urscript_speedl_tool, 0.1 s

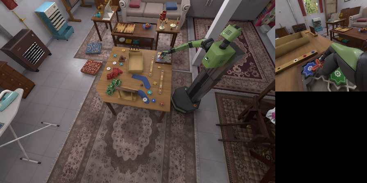R 363 1418 1469, -55 74 -38, -56 1 83, 14, tips 16 25 124, 15 64 125, 7 45 62, -10 43 55. Base. Camera 1482, -2 87 49, 100 3 0

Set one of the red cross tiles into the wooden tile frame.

speedl(in_tool([-0.030, -0.012, -0.003, 0.03, -0.01, -0.03]), a=5)
rq_move(255)
set_thumb([0.000, 0.000, 0.000])
set_index([0.000, 0.000, 0.000])
set_middle([0.000, 0.000, 0.000])
set_ring([0.000, 0.000, 0.000])
set_base([0.000, 0.000, 0.00])
